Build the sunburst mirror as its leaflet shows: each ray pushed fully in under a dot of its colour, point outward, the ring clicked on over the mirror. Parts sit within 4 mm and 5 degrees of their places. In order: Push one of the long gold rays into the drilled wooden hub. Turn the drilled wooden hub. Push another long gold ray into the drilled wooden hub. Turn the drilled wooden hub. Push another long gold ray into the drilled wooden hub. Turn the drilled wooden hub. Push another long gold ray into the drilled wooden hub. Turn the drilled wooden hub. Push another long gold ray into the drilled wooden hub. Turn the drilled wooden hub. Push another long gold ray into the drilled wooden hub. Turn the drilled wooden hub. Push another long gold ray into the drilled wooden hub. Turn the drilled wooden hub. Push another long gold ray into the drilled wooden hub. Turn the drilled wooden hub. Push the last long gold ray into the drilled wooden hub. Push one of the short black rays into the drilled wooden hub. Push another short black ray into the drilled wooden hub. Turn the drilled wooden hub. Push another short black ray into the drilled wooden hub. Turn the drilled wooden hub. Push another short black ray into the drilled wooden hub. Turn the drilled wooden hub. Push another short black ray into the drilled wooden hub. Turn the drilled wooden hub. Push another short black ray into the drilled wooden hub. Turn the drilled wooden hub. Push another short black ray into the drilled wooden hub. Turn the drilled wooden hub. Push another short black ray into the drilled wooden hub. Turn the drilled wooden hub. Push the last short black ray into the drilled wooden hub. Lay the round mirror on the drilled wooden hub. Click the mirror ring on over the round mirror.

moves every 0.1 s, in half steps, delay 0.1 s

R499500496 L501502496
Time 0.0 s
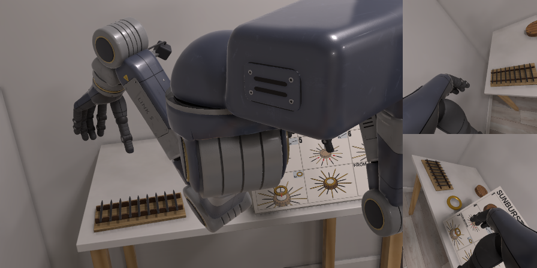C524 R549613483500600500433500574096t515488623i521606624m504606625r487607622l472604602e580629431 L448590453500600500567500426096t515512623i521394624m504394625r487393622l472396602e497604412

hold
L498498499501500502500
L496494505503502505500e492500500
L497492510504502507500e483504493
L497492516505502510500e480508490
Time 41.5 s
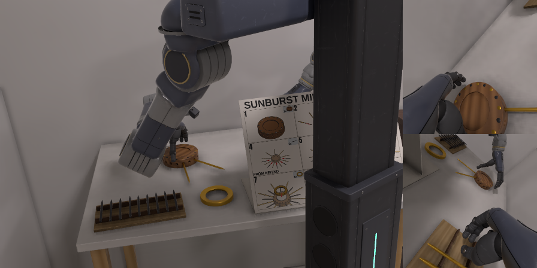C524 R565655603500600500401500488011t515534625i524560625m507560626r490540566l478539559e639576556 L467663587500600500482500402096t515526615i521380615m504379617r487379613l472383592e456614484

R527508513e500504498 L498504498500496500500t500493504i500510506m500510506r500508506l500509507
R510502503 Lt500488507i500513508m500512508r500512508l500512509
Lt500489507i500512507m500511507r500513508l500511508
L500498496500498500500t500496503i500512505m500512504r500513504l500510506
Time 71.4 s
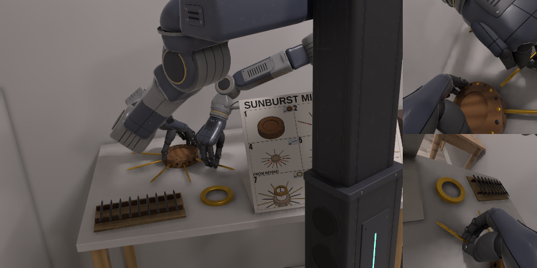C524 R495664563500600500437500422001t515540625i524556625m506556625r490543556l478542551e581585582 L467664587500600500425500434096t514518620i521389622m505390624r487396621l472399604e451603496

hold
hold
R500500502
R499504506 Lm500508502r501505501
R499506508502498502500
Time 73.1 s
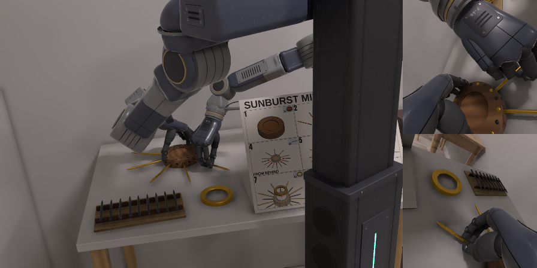C524 R491666568499600500438500421001t515540625i524556625m506556625r490543556l478542551e575587581 L467664587500600500424500435096t515518620i521389622m504390624r487396622l472399604e451603496

R493498507
R491498505
R491500505
R491500505
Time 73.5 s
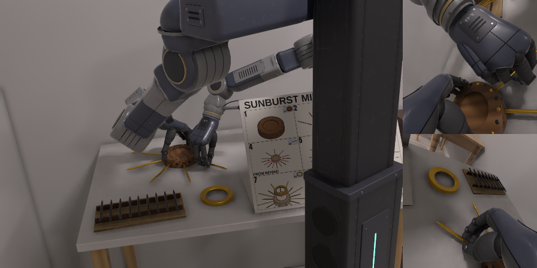C524 R489666569499600501438500421001t515540625i524556625m506556625r490543556l478542551e573588580 L467664587500600500424500435096t515518620i521389622m504390624r487396622l472399604e451603496

R493498505
R496498503
Re494494501
R500500500502500502500
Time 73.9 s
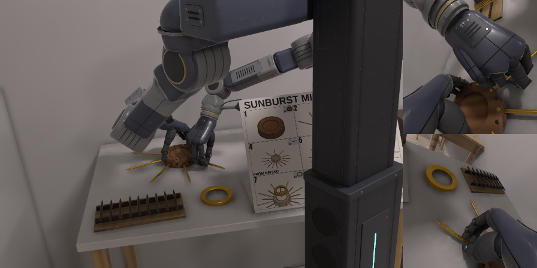C524 R488666570500600500438500421001t515540625i524556625m506556625r490543556l478542551e572587580 L467663587500600500424500435096t515518620i521389622m504390624r487396622l472399604e451603496

hold
hold
R500498500500500500500t500510496m500494497
Rt500504499i499498499m500498499
Rt500499500i500501500m500501500
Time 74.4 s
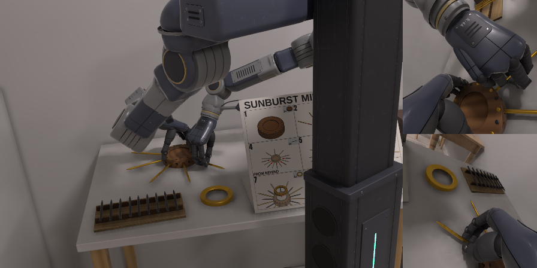C524 R488666570499600501438500421002t515539625i524556625m506556625r490543556l478542551e572587581 L467663587500600500424500435096t515518620i521389622m504390624r487396622l472399604e451603496

Rt500498500i500502500m500502500
Rt500497500i500503500m500503500
R500498498i500503500m500503500
Rt500497500i500502500r500500501
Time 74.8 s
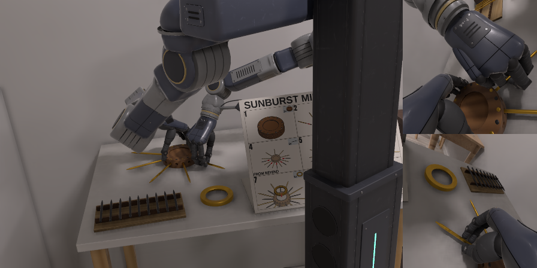C524 R488666571499600501438500421008t515536625i524559625m506559625r490543556l478542551e572587581 L467663587500600500424500435096t515518620i521389622m504390624r487396622l472399604e451603496

Ri500500501m500501500r500499502l500500503
Ri500499500r500498506l500499504
R500492498m500499500r500499504l501498506
R504484497r500499506l501499503
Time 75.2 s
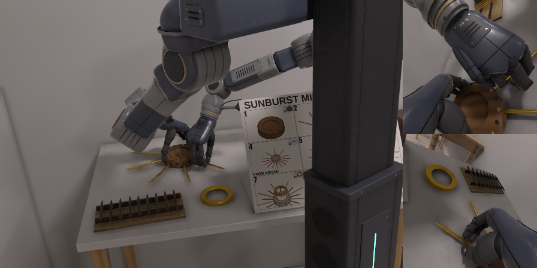C524 R488666570499600501438500421010t515534625i524559625m506560625r490541560l478541554e572587581 L467664587500600500424500435096t515518620i521389622m504390624r487396622l472399604e451603496

R526470489500504500500r500499505
R553458482500510500500r500498503l500500502
R580458490500516500500r500500502e593472512 Lt496490501i499512504m501509501
R596466506498522500500r500500501e609470502 Lt497492501i499509503m501507501r501504501
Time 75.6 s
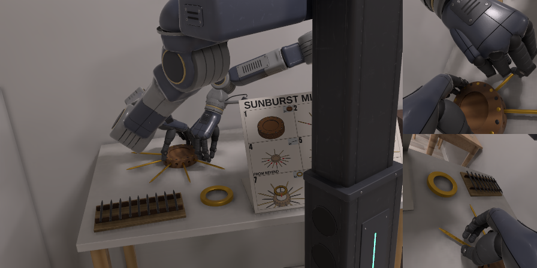C524 R495658568499600501435500424010t515534625i524559625m506559625r490540565l478540557e586582583 L467664587500600500424500435096t515518620i521389622m504390624r487396622l472399604e451603496

R602480525498524500500e610480488 Lt499497501i500503502m500503501r500502500
R602490537498524498500r500500501l501500501e606490475 L500500498t501500500i500499500m499499500r500499500
R601496543500524498500e599492466 L500494498500494500500t500502499i500498499m499498499r500498500l500498499
R601498547500526498500l501499501e592490461 L498488500500488500500t500502498i500497498m500496498r500496499l500497498
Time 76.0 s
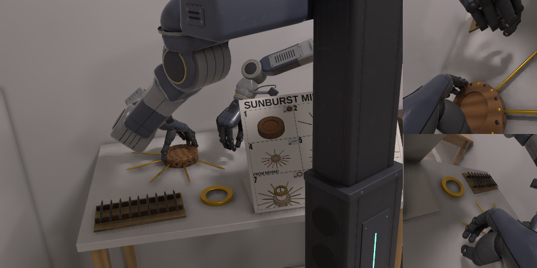C524 R518655575499600501422500438010t515534625i524559625m506559625r490540566l478540559e611579578 L467664587500600500425500434096t515519619i521388622m504389624r487395622l472399604e451603496

R599498547498526500500e584490456 L498490500500474500500t500504498i500496497m500496497r500496498l500496498
R599498545498524500500e574492453 L498494498500460500500t500507496i500490493m500491493r500489493l500487490
R599498545500524498500e566490452 L500496496500454500500i500493494
R601500545500524498500e559494451 L500498496500452500500m500495496r500490494
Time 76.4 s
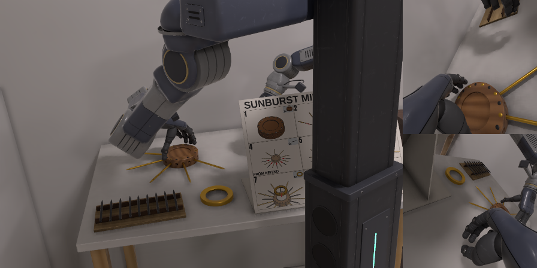C524 R540654585499600500411499454010t515534625i524559625m506559625r490540566l479539559e629576567 L467662587500600500442500419096t515525617i521381617m504382619r487387618l472392600e450607490

R601500545500524498500e551498450 L500500498500452500500t500500499i500500499
R599498547500524500500e544496451 L500500498500454500500r500496498
R599498547500524500500e535494458 L500502498502462500500l500496497
R597498544498526498500e529496463 L500508498502474500500
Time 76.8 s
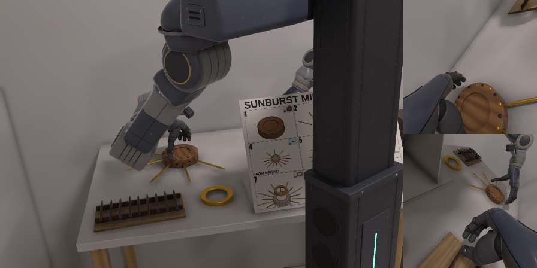C524 R562654596499600500404499471010t515534625i524559625m506559625r490540566l479539559e639576556 L467662587500600500473500404096t515526615i521380615m504379617r487379613l473388597e452611485

R594498542500524498500e522498468 L500510498500486500500l499496497
R586500539500520498500e515500476 L500506498500494500500t500498502i500502502m500504503r500504503l499504503
R567506531500514500500e505504489 L500502498500496500500t500490507i500511508m500512508r500512508l500511508
R546510522500508500500 Lt500488507i500511508m500513508r500513508l500511508
